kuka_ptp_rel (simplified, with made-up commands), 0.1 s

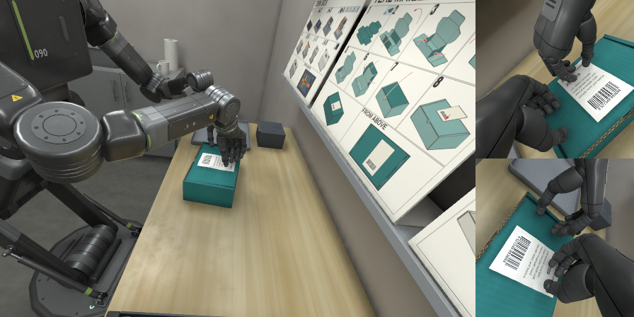R joints 64 17 -69 75 71 -64 -35, 528 5 913, 14 -14 -98, 14 98 -12, 16, tips 15 34 125, 21 71 127, 4 60 125, -12 60 121, -27 62 109. L joints 30 25 -34 105 33 -74 26, 488 99 907, -3 -17 -98, -95 30 -3, 29, tips 15 -24 124, 21 -69 125, 4 -67 125, -13 -69 122, -28 -72 109. Torso joints 360. Base. Camera 553 -571 1303, 1 84 -55, 99 7 13

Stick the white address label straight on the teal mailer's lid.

R: PTP_REL {A1 -0.30, A2 0.64, A3 -0.11, A4 1.85, A5 -0.54, A6 -0.20, A7 1.27}
R: GRIP(15.7)
R: SET_index({index_x 0.1, index_y -2.0, index_z 0.0})
L: GRIP(32.0)
L: SET_middle({middle_x 0.7, middle_y -1.2, middle_z 0.1})
